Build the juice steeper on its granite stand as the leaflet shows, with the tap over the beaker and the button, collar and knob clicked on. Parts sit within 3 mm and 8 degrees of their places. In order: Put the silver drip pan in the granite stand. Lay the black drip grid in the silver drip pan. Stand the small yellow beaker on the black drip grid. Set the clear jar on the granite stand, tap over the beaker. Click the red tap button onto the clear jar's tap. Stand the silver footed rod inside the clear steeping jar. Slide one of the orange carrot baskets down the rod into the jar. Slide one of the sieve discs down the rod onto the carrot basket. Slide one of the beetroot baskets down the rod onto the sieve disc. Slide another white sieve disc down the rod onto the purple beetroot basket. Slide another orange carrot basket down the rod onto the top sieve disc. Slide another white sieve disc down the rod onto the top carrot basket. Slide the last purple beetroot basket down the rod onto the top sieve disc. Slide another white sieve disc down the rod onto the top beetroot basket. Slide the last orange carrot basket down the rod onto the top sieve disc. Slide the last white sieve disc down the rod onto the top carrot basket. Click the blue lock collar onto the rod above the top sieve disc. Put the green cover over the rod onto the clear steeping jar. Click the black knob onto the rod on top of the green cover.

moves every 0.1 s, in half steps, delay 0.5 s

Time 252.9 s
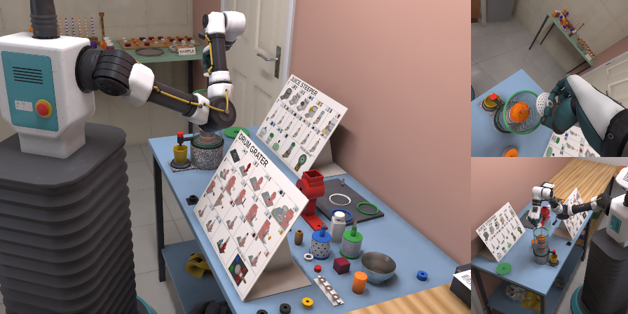C527 R482622648501600500444500583006t518530607i518558608m506545563r490543556l478542550e488631577

R492530477507500502500
R492542474
R493542484504500501500t499501499i501493496
R494538494
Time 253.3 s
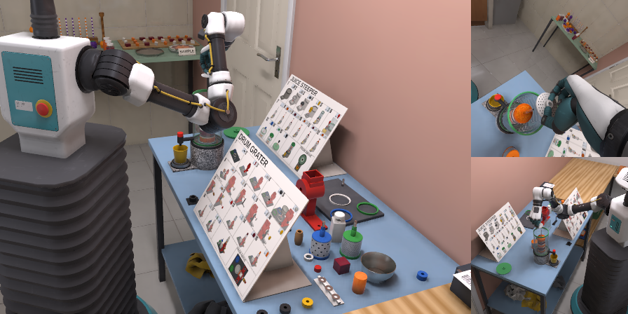C527 R480622647500600500441501581006t518530607i518558608m506545563r490543556l478542550e488631576

R496530499
R497530500
R497538500
R499540499
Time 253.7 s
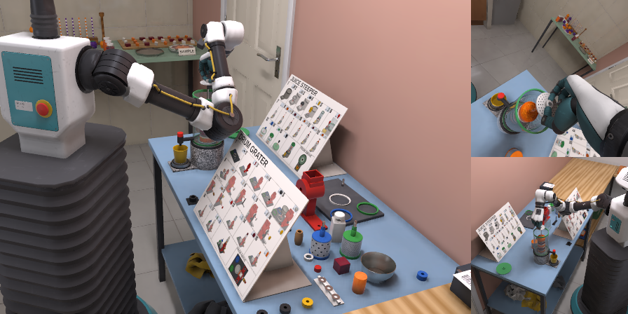C527 R480629643500600503441498581006t518530607i518558608m506545563r490543556l478542550e492630564

R497534500i501495497
R497520500t500501500i501498499
Rt500499500i500501500
R497498500t500496500i500503500
